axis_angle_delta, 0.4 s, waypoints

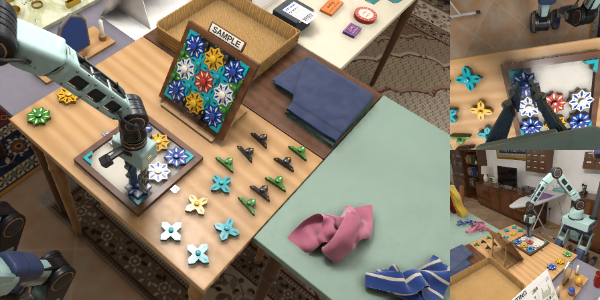R 398 -275 56, 0 0 -100, -13 99 0, 21. Base. Camera -37 -828 1142, 50 33 -80, 65 -75 9

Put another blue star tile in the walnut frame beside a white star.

position: 0.0 0.0 -1.2; gripper: 1.3
base: 0.0 0.0 0.0
